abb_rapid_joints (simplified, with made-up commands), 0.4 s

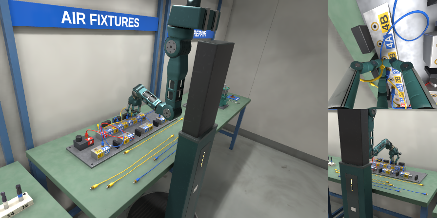R joints 3 -9 116 -28 -65 -132, 417 -66 89, 22 -1 -98, -68 72 -16, 6, tips 0 -10 150, 9 5 150, -11 6 151. Torso joints 792. Base. Camera -462 875 730, 50 -76 -41, -80 -59 12
MoveAbsJ [3.3,-9.5,115.6,-28.3,-64.8,-131.9], v10, fine, tool0;
g_MoveTo 5.6;
Set_thumb [0.0,-10.3,150.1];
Set_index [8.8,5.1,149.9];
Set_middle [-11.1,6.4,150.9];
Set_torso [791.9];
Set_base [0.0,0.0,0.0];

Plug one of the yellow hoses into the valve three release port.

MoveAbsJ [3.0,-9.8,115.4,-29.0,-63.9,-131.0], v10, fine, tool0;
g_MoveTo 30.6;
Set_thumb [0.0,16.5,131.3];
Set_index [-24.0,-13.8,119.1];
Set_middle [23.7,-13.5,118.2];
